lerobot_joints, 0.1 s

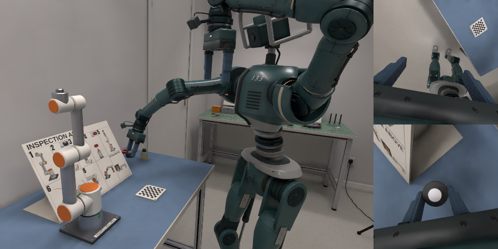R joints 88 -11 123 77 -72 -58 -102, 546 -381 885, 32 13 -94, 39 -92 1, 44. L joints 147 45 -110 106 -47 101 -122, 350 193 1322, 0 0 -100, 0 -100 0, 110. Torso joints 492. Base. Camera 637 807 1348, -31 -92 -25, -95 31 4
{"right_j1.pos": 87.7, "right_j2.pos": -10.8, "right_j3.pos": 123.2, "right_j4.pos": 77.4, "right_j5.pos": -71.7, "right_j6.pos": -58.2, "right_j7.pos": -101.7, "right_grip.pos": 40, "left_j1.pos": 146.7, "left_j2.pos": 44.6, "left_j3.pos": -109.8, "left_j4.pos": 105.6, "left_j5.pos": -46.9, "left_j6.pos": 101.1, "left_j7.pos": -121.8, "left_grip.pos": 100, "t1.pos": 491.9, "forward.pos": 0.0, "left.pos": 0.0, "turn_left.pos": 0.0}

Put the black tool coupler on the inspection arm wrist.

{"right_j1.pos": 94.0, "right_j2.pos": -14.6, "right_j3.pos": 120.6, "right_j4.pos": 86.0, "right_j5.pos": -74.1, "right_j6.pos": -63.9, "right_j7.pos": -104.8, "right_grip.pos": 29, "left_j1.pos": 146.7, "left_j2.pos": 44.6, "left_j3.pos": -109.8, "left_j4.pos": 105.7, "left_j5.pos": -46.9, "left_j6.pos": 101.0, "left_j7.pos": -121.8, "left_grip.pos": 100, "t1.pos": 492.1, "forward.pos": -0.2, "left.pos": -0.1, "turn_left.pos": 0.0}
